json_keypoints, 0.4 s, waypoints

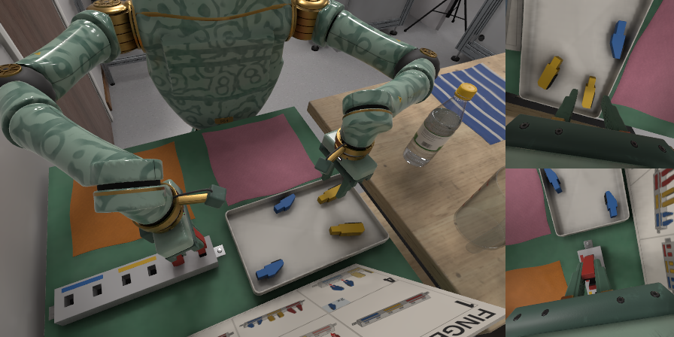R 610 -118 105, -5 25 -97, 99 16 0, 17. L 524 200 68, 1 -1 -100, -96 -26 -1, 44. Base. Camera 835 -77 595, -59 16 -80, 21 98 4
{"right": {"points": [615.4, -147.9, 221.3, 591.6, -120.8, 105.4, 628.2, -114.8, 105.2]}, "left": {"points": [523.2, 200.2, 187.9, 493.6, 191.1, 67.7, 555.1, 207.9, 68.2]}, "base": [0.0, 0.0, 0.000]}

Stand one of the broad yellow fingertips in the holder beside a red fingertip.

{"right": {"points": [615.1, -148.1, 217.7, 599.7, -119.6, 101.8, 619.4, -116.3, 101.7]}, "left": {"points": [523.1, 200.1, 183.1, 493.5, 191.0, 62.8, 555.1, 207.8, 63.3]}, "base": [0.1, -0.1, 0.000]}
